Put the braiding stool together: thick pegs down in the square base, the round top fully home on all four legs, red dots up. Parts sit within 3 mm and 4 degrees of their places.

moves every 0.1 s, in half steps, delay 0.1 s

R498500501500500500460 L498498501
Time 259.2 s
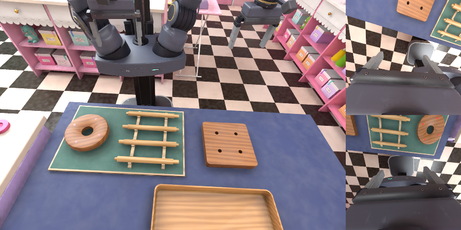C552 R462571375500600500401500483110e403501424 L569573387500600500401500484110e546502461

R500500498500506498460 L505498503
R502500490503514497460 L519498505
R508508477508524494460 L537498509
R514524462510534492460 L553500511
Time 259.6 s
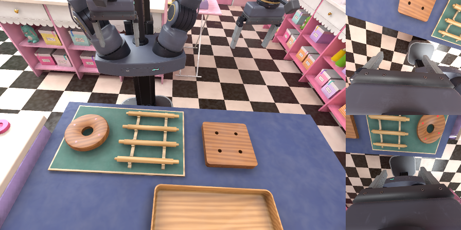C552 R463571373501600502401502490086e403501424 L571573387500600500401500484110e546502461

R518542451511542490467 L559500513
R522552444511546488500 L557498512
R522558437514550487500 L549498512
R522558435514550487500 L535498509
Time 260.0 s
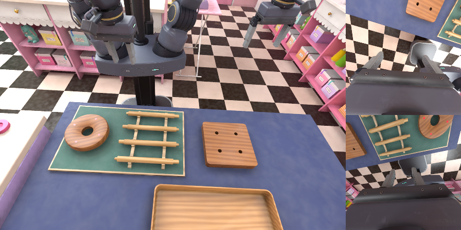C552 R467580362510599509403508521046e409503415 L583573390500600500401500484110e547503459

R523558434514552487500 L523498506
R523558434514550487500 L514498503
R523560434514552487500 L505498503
R525562434512552486500
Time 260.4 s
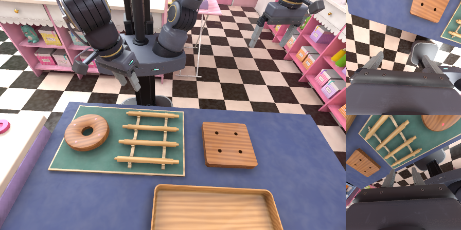C552 R473593348523596513418512556046e415509402 L588574390500600500401500484110e549504457

R525562434512552486500
R523562432514550487500
R524562430514550487500
R524564430512552486500
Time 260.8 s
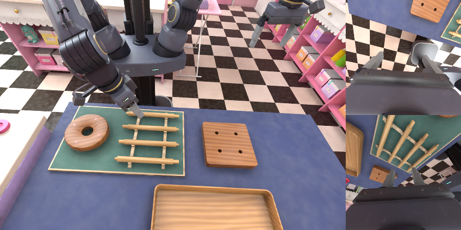C552 R478606333537592511446511583046e420518390 L588573390500600500401500484110e549504457

R523564434512552486500
R521566431514552487500
R520564435511546488500
R517564447509540490500
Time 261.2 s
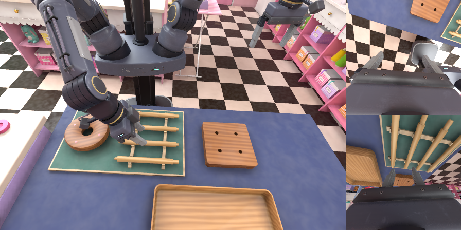C552 R483621318548588505481505598046e424530379 L588573390500600500401500484110e548504457

R511556464506532491500
R506550477506522493500
R503536488503512497500
R501526496500506498500
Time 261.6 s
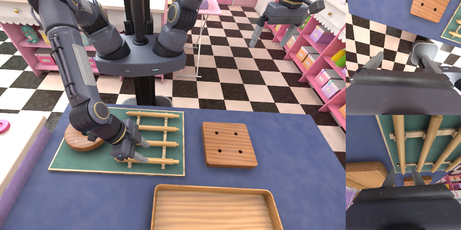C552 R485633311553585499502500600046e427540373 L588573390500600500401500484110e548504457

R500512500
R499506504
R500500502
R500498502500500500500
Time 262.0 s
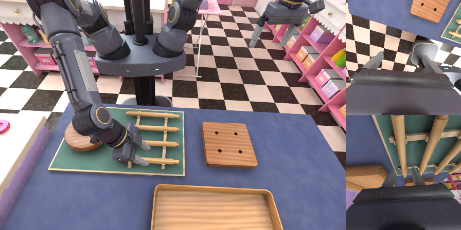C552 R486635311553585498503500600046e427543371 L588573390500600500401500484110e548504457

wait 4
R497496503 L497498503
L495496503
hold
L498498501
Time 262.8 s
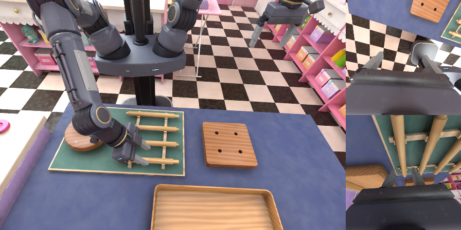C552 R486635311553585498503500600046e427542372 L588573391500600500401500484110e548503458

hold
hold
R498506501
R500520502
R500532502
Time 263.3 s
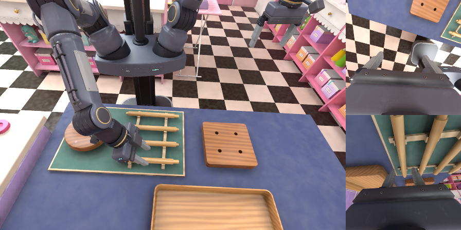C552 R486636311553585498503500600046e427543371 L588573391500600500401500484110e548503458

R500538502
R500538502
R500532502
R498520501
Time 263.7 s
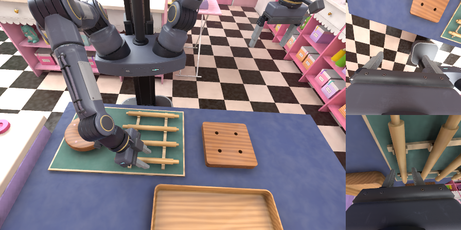C552 R486644311553585498503500600046e427547369 L588573390500600500401500484110e548503458

R498510501
R498504501
hold
hold
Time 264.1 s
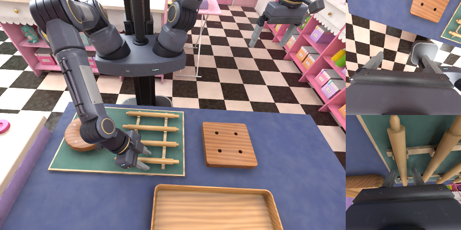C552 R486647311553585498503500600046e427549368 L588573391500600500401500484110e548503458

R500498502500500500460
R500498502500500500460
R500498502500500500460
hold
R498498501500500500460
hold
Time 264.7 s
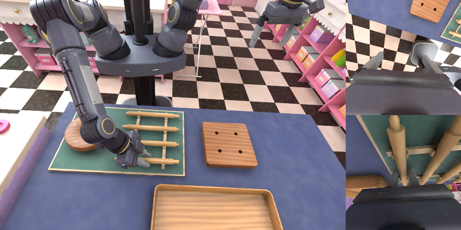C552 R486647311553585498503500600020e428549368 L588573391500600500401500484110e548503458

hold
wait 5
R501478502498498501500
R510456502493494502500
R526438504484486506500
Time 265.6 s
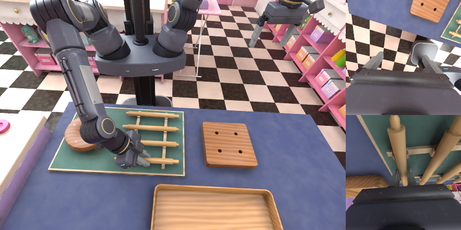C552 R486646311553585498503500600019e428549369 L588573390500600500401500484110e548503458

R542436506477476511500
R556440508469468515500
R564450508465464518500
R568458507462462519500
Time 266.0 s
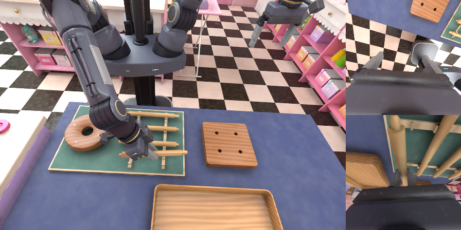C552 R494633312547588493487515598019e434540374 L588573391500600500401500484110e548503458

R568464507462462519500
R566470506463464517500
R568470507460462519500
R566470506462462519500
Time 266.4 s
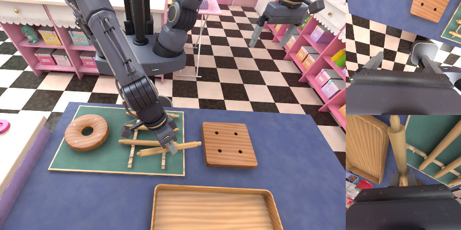C552 R509626313538590480458536583019e446536382 L588573391500600500401500484110e548503458

R566470508462464519500
R568472507462464519500
R568472507462462519500
R566472506462462519500
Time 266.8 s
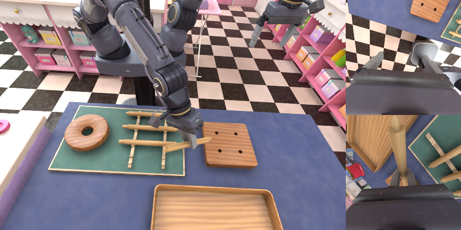C552 R524620314533588465432548556019e459535389 L588573391500600500401500484110e548503458

R568470507462462519500
R572470508462462519500
R570470507463462517500
R570472509463462517500
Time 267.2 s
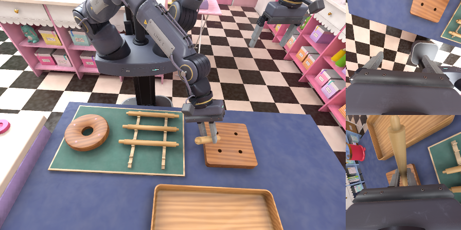C552 R538614315532581451414547521019e469537396 L588573391500600500401500484110e548503458

R570472509462462519500
R572476510460462519500
R572480510462462519500
R570484509463464517500
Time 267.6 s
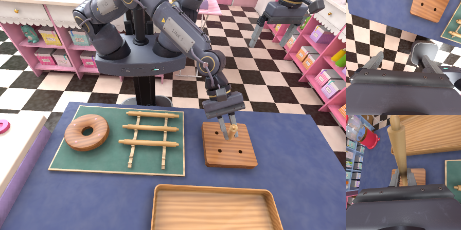C552 R554609317537570439408535484019e477542402 L588573391500600500401500484110e548503458

R570488509463462517500
R560498509467466517500
R549504508471470516500
R537510507477478511500
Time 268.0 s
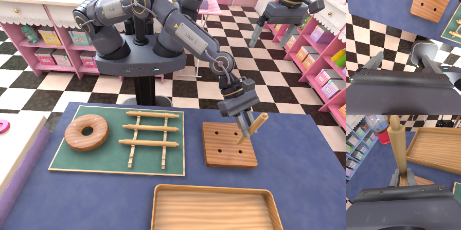C552 R568607318545560433412514454019e483550404 L588573391500600500401500484110e548503458

R526514504482484508500
R514514503488488505500
R505514503493494502500
R500508502
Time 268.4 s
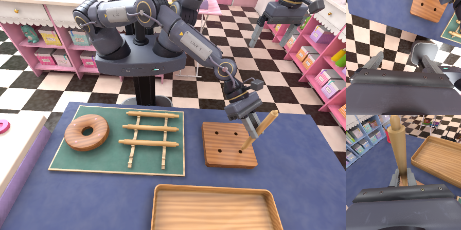C552 R575611319550554432419501441019e486556405 L588573391500600500401500484110e548503458

R497504503498498500500
R498498501
R498498501500500500500
hold
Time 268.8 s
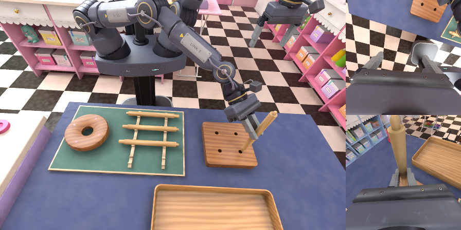C552 R575612319551553432420500440019e486557405 L588573391500600500401500484110e548503458

hold
hold
R495500503
R493504504
R495506505
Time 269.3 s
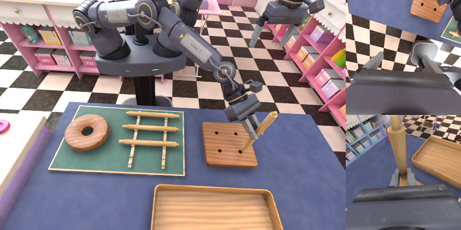C552 R575612319551553432420500440019e486557405 L588573391500600500401500484110e548503458

R497508503
R498510501
R496508501
R496508501
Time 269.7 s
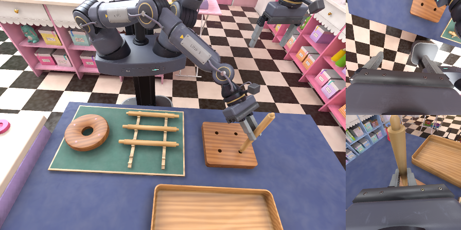C552 R575615319551553432420500440019e487558406 L588573391500600500401500484110e548503458

R497508503
R498510501
R498510501
R498510501
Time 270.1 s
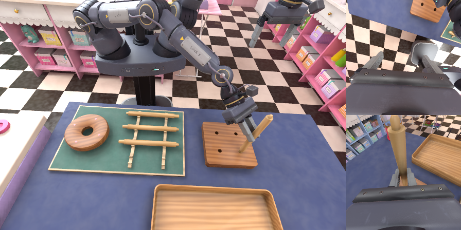C552 R575617319551553432420500440019e487559406 L588573391500600500401500484110e548503458

R498510501
R498508501
R497508503
R497508503
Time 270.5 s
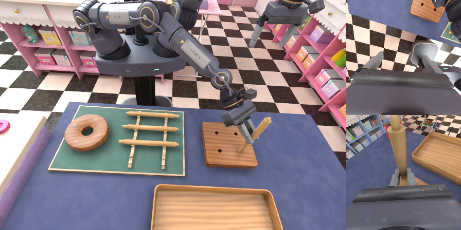C552 R575619319551553432420500440019e488561406 L588573391500600500401500484110e548503458

R498508501
R498506501
R498502501500500500527
hold
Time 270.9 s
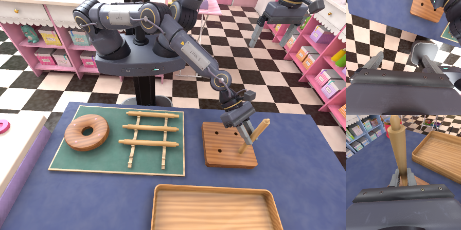C552 R575621319551553432420500440019e488562406 L588573391500600500401500484110e548503458

hold
R498498501
hold
hold
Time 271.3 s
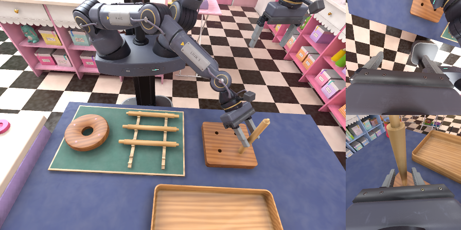C552 R575622319550553432420500440046e488563406 L588573390500600500401500484110e548503457

hold
hold
hold
hold
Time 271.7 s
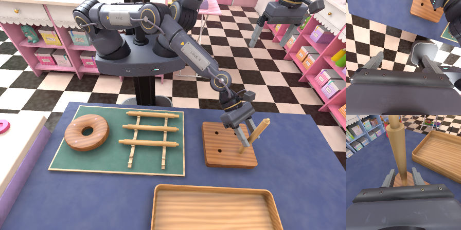C552 R575621319551553432420500440046e488562406 L588573391500600500401500484110e548503458

hold
R484492517502500500500 L497498503500500500460
R465488533 L497498503500500500460
R439482545506502501500 L497498503500500500460
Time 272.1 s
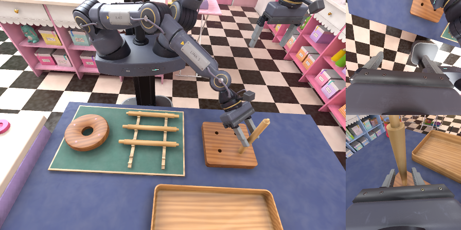C552 R574621320550554432420500440046e488560407 L588573390500600500401500484110e548503458

R416484549511506505500 L498498501
R397484549516508508500
R383486547522510510500 L498498501498500500460
R373486545524510510500 L498498501498500500460
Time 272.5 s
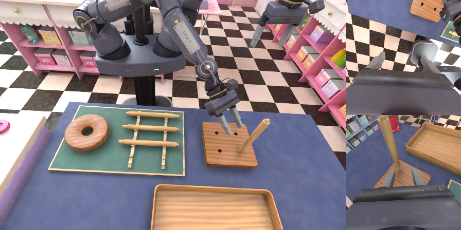C552 R558618329547559434418502443046e485542417 L588573391500600500401500484093e548503457

R372488540524510510500 L498498501500500498467
R369490537524512510500 L498498501
R370490534524512510500 L494498500500502500500
R371490532524510512500e398438470 L484498500502508499500
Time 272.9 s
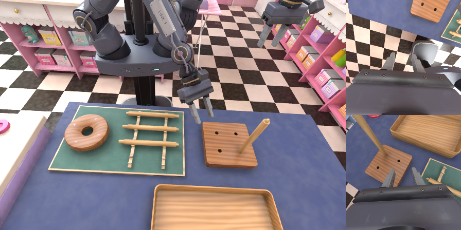C552 R532616338538573443413506450046e469522417 L588573391500600500401500484046e548503457

R371490532524510512500 L470500495505518495500
R367488529522510510500 L445514488508530492500
R367488531522510510500 L421532485511540490500
R369488531524510510500 L402546480511546488500
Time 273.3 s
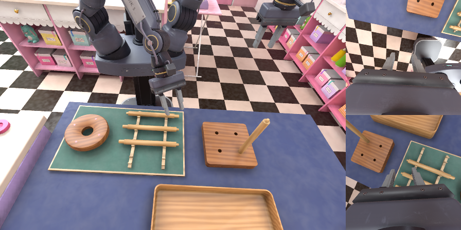C552 R505614344528584453410507458046e448510412 L582575389503600503400503496046e548503458

R369490531524510510500 L395552476513548489500
R367488529522512510500 L391556475514550487500
R369488529522510512500 L391556475514552487500
R369488531524510512500 L391556475515552489500
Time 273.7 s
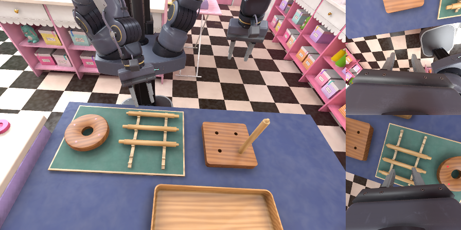C552 R478612351519592465406507466046e426504412 L561586384514598510406511531046e547503453

R371488532524510510500 L391554473515550489500
R369486531522510510500 L389558472514550487500
R369486531522510510500 L393558473513550489500
R369486531522510510500 L394560471513550489500
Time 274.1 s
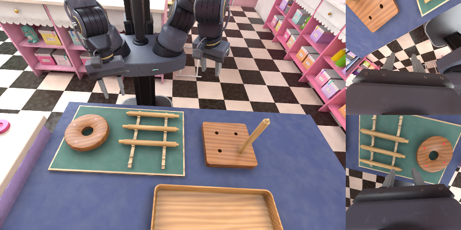C552 R451609357511597479404505473046e408502417 L538598378528595513425513565046e544506437

R373486530520510509500 L396558472513550489500
R371486532518510509500 L392560471513552489500
R372486532516508508500 L392560471513550489500
R387486530513504507500 L396562472513550489500
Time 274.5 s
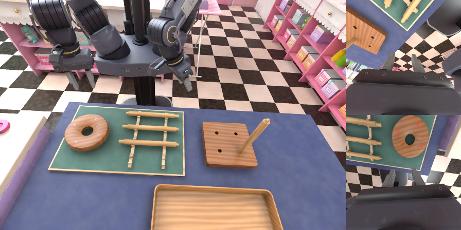C552 R424607363504600493402503481046e397502425 L516610372540591510455511589046e533512416

R403486525507504506500 L396564472513550489500
R429490519503502503500 L411560476511542490500
R449492514 L429560480508536492500
R469494509 L454554486505526495500
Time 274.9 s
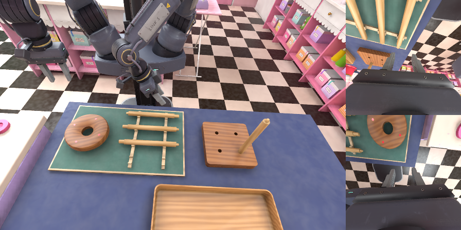C552 R404604369501600499401501484046e391502433 L495624366550587503488504599046e515524400

R484496506 L475546492505518497500
R495498505 L490532498502510499500
R500498502 L496522499e497518487
L500510502
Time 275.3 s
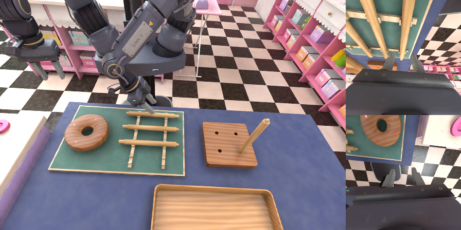C552 R399604370501600500401501483046e390502435 L488634364553585499503500600046e506532395

L501504502
L501500502
hold
hold
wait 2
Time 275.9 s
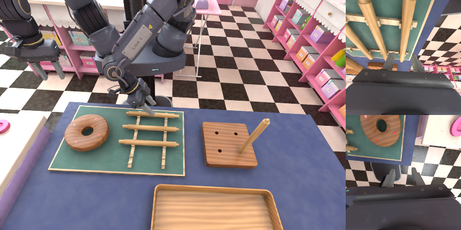C552 R399604370501600500401501483046e390502434 L487635363553585498503500600046e507533394

R503498503 L506498501500502500500
hold
R503498503 L503500503500500500500
L501500502
hold
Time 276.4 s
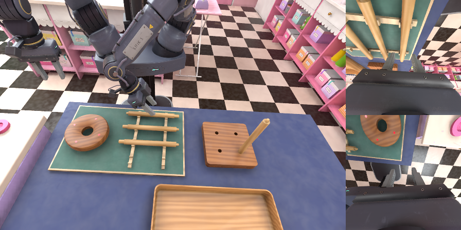C552 R399604370501600500401500483046e390501435 L488635364553585498503500600046e507533394

L501500502
L502512500
L502526500
L502536500
L501540502
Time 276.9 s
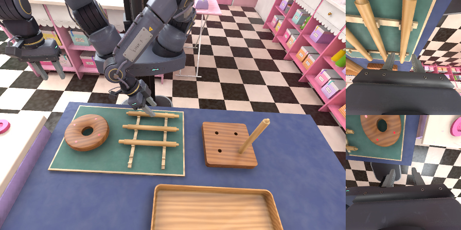C552 R399604370501600500401501483046e390501435 L488638363553585498503500600046e506534393

L500534502
L501528502
L502516500
L501508502
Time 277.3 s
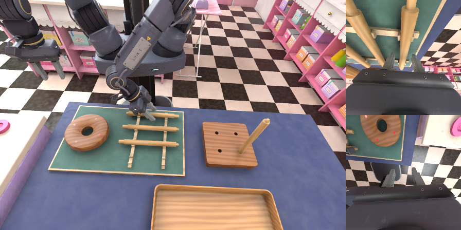C552 R399604370501600500401501483046e390501435 L488645363553585498503500600046e504539390

hold
L501500502
L502498500500500500460
L502498500500500500460
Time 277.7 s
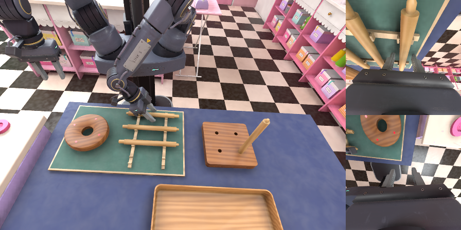C552 R399604370501600500401501483046e390501435 L488647363553585498503500600046e504540390

L501498502500500500460
hold
L501500502498500500464
hold
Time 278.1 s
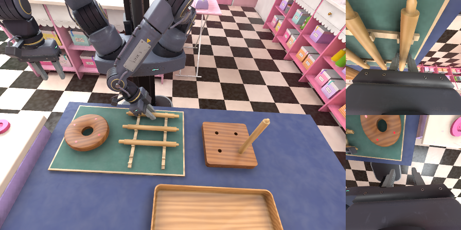C552 R399604370501600500401501483046e390501435 L488647363553585498503500600019e504540390

hold
hold
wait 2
L504478501500498502500
L511458499495494503500
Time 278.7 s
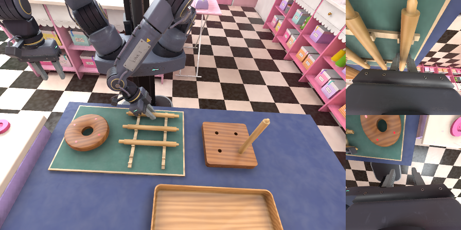C552 R399604370501600500401501483046e390501435 L488646363553585498503500600019e504539390

L528440495484484506500
L544436490475474510500
L559440486468466515500
L564454483465464516500
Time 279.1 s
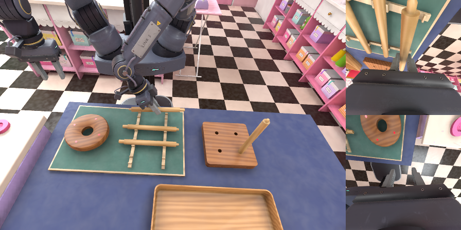C552 R399604370501600500401501483046e390501435 L494634361548587494489513599019e511530396

L570460482463462517500
L570464482460462519500e560458548
L568470482461462517500
L569472480460460519500
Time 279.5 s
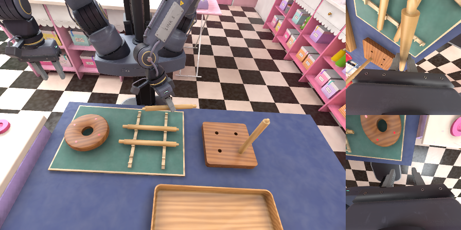C552 R399604370501600500401501483046e390502435 L508627357540590481460535585019e523519405

L568472482460460519500
L570470482460462519500
L568472482463462517500
L571472481462462519500
